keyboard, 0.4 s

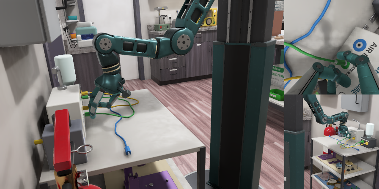R -182 310 727, -48 86 -13, -84 -50 -22, 34, tips 0 29 107, 20 11 152, -21 12 152. Base. Camera 350, -2 33 94, 100 7 0

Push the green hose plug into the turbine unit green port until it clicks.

> x2 index -4 -2 0 middle 4 -2 1
